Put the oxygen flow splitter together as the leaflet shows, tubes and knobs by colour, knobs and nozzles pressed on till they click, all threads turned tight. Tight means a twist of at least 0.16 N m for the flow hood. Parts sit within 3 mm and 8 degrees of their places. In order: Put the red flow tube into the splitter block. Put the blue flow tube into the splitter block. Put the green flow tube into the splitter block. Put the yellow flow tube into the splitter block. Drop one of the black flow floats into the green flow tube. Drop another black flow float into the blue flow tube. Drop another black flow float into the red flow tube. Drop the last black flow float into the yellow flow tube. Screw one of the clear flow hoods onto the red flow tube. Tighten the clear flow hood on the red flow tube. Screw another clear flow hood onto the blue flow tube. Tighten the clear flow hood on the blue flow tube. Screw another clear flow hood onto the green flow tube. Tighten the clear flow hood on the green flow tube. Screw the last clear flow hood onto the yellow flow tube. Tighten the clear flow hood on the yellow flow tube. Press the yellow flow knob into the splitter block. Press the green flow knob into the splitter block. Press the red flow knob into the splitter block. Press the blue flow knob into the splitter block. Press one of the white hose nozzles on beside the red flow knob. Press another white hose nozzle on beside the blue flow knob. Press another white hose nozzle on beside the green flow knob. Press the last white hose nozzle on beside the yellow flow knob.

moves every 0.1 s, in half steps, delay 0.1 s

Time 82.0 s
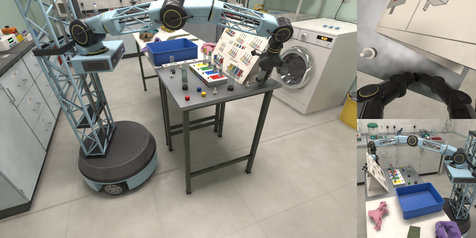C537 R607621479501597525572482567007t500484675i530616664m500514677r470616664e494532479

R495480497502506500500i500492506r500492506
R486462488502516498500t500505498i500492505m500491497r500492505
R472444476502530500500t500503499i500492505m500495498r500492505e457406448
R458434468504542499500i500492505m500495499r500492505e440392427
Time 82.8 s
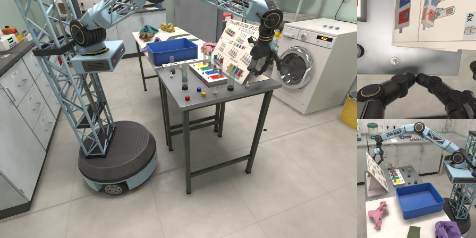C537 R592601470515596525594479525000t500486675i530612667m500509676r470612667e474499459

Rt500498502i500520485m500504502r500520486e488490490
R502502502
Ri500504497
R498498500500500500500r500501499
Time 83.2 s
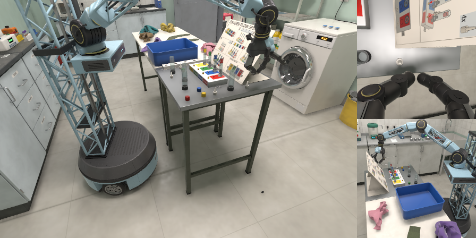C537 R592601471515596525595479525004t500485676i530621660m500512678r470624657e472497458

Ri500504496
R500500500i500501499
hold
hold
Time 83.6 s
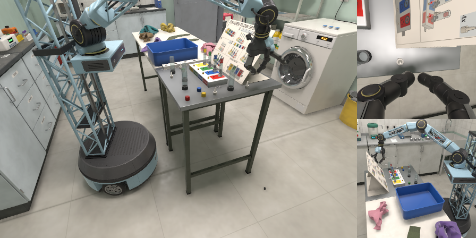C537 R592601471515596525595479524004t500485676i530625657m500512678r470625657e472497458

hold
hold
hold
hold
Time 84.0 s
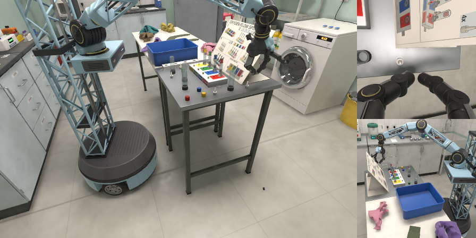C537 R592601471515596525595479524004t500485676i530624657m500512678r470625657e472497458

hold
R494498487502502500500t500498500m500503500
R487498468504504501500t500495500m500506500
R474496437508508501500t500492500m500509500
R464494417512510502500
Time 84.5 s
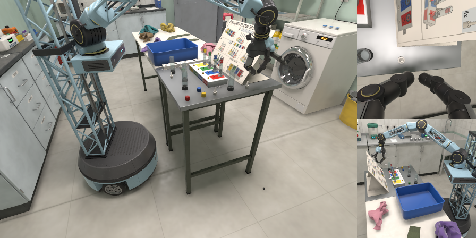C537 R590600466515595527595479522010t500482676i530624657m500516678r470625657e470497454

R455492398516512501500
R452492392516514501500
R452494392516514501500
R453492394516514501500
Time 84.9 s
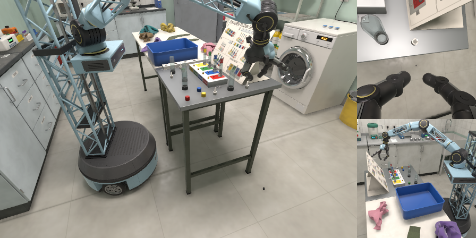C537 R582599446517592535597478511021t500477676i530624657m500522678r470625657e461498441

R454494392518514501500
R454494390518514501500e457536436
R455494394516512501500e460538442
R455494400514512500500
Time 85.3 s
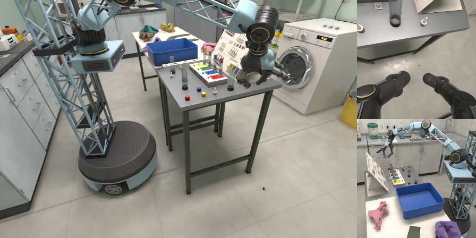C537 R571597422521587545597478498021t500477676i530624657m500522678r470625657e452504428

R465494419512510500500
R475498443510508500500
R487500470
R494498487502502500500
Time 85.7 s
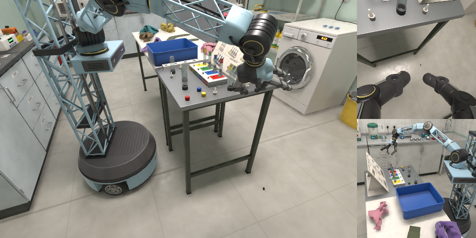C537 R566596409524584549597478491021t500477676i530624657m500522678r470625657e448509422

R497498496
hold
hold
hold
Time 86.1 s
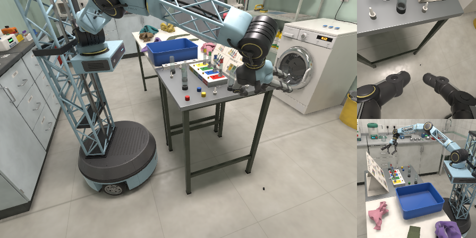C537 R566596409524584549597478491021t500477676i530624657m500522678r470625657e447509422

hold
hold
hold
R500500502
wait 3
R487496510498502502500
R474494525496506503500
R454486542494510503500
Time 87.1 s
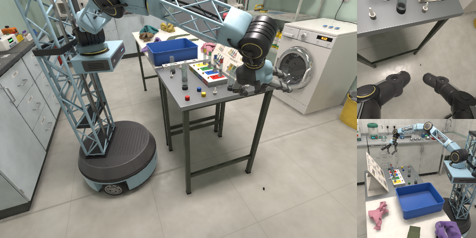C537 R563596411524584548597479489022t500477676i530624657m500522678r470625657e445504422

R440484556492514503500
R427482564491516506500e426394520
R421480574491516508500e428394530
R415478576491518509500e434394545
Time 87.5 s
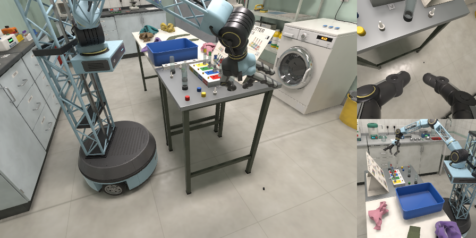C537 R552593421526587541596480481022t500477676i530624657m500522678r470625657e431484427

R414478581491518509500
R414478581489518510500
R413478579492518511500
R414480581492520511500
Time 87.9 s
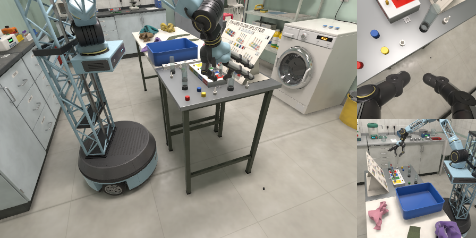C537 R534589437526591531594484469022t500477676i530624657m500522678r470625657e420462441

R414480581492520511500
R414478581492518513500
R416478580494518513500
R416480580494518513500
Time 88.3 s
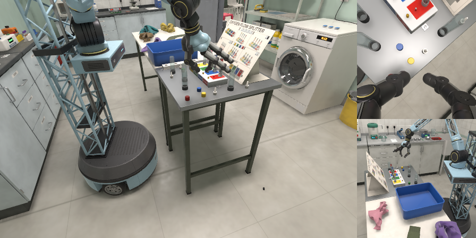C537 R514585455522595522589489455022t500477676i530624657m500522678r470625657e411446461

R414480581494520513500
R414480583496520515500
R414480581496520515500
R415480578496520515500
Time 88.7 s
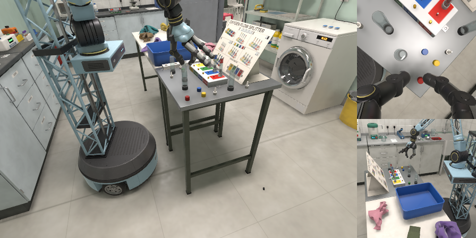C537 R496581471517597515582495443022t500477676i530624657m500522678r470625657e402435483

R417480578496520515500
R430484568498516512500
R447488551500512510500
R467492532501508508500
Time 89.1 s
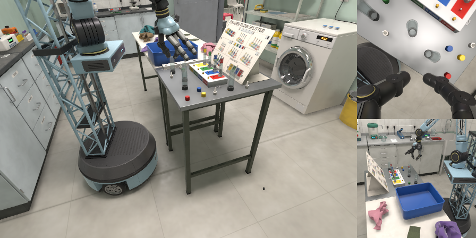C537 R481578485511599510574499433022t500477676i530624657m500522678r470625657e393430501

R483496519
R495496507500500502500
hold
hold
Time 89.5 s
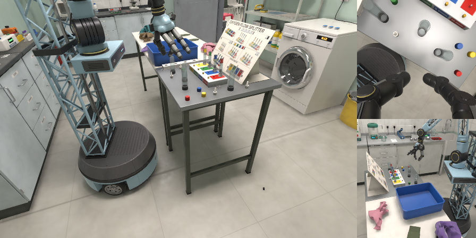C537 R479577487509599510573500432022t500477676i530624657m500522678r470625657e391429503

hold
hold
hold
B500500498
